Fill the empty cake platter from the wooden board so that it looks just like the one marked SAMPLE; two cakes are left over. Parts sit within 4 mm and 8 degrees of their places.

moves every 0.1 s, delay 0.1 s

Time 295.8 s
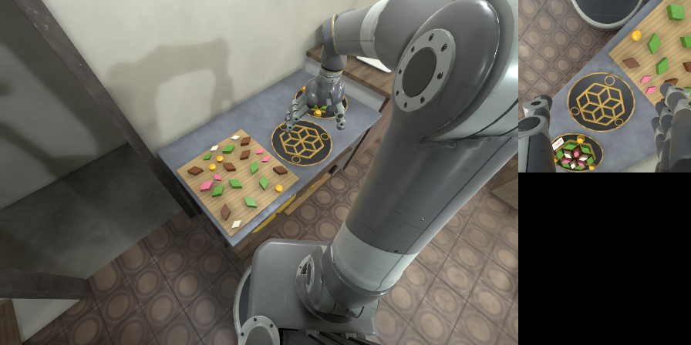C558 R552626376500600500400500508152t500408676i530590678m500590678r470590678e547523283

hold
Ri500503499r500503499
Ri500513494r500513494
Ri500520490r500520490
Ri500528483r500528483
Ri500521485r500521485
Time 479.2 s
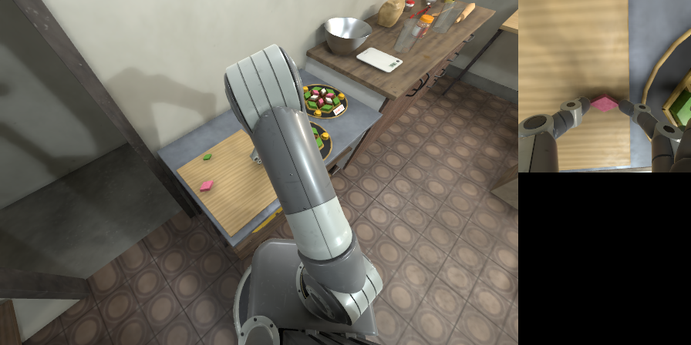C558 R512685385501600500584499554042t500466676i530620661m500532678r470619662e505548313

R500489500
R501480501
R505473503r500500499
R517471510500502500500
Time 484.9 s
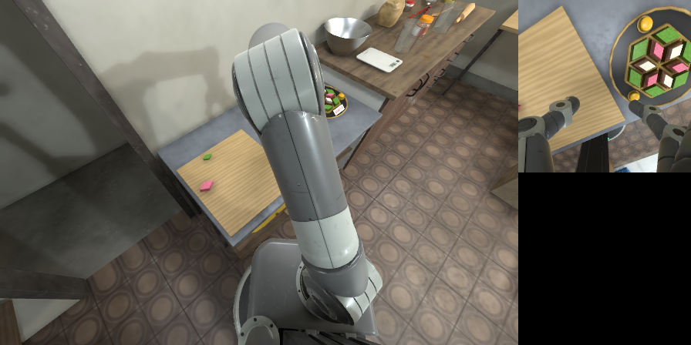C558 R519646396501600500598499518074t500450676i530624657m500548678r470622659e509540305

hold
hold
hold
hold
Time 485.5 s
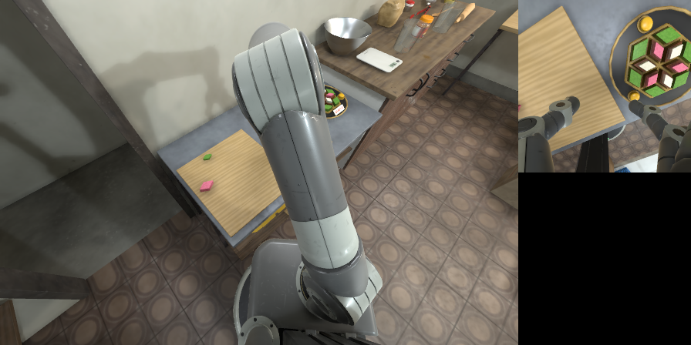C558 R519646397501600500598499518074t500450676i530624657m500548678r470622659e509540305

done
